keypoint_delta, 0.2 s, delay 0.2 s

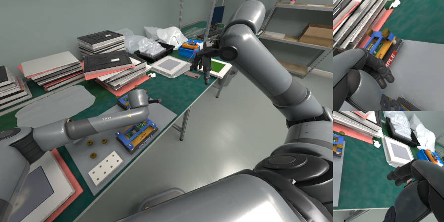R 147 261 441, 0 100 0, -29 0 96, 96, tips 17 -13 122, 29 106 123, 6 107 125, -18 107 121. L -136 499 434, -1 100 -1, 34 0 -94, 33, tips 17 -22 124, 26 -71 124, 6 -71 124, -13 -41 66. Base. Camera 595, 0 75 66, 100 0 0

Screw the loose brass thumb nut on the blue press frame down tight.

R499500500 L460500474499499504502499495t499498499i500500500m500500500r500500500 B500500500
